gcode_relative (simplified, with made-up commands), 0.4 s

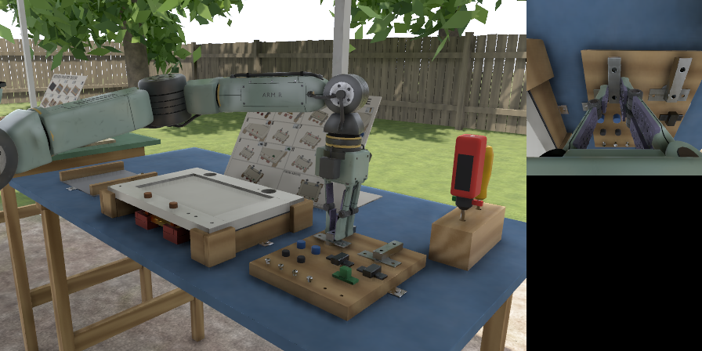R 735 -316 51, -4 0 -100, 1 -100 0, 17. Base. Camera 77 -779 360, 68 68 -26, 71 -71 0

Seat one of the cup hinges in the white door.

G91 G1 X2.1 Y21.2 Z46.2 A0.0 B0.0 C0.0 S9.0
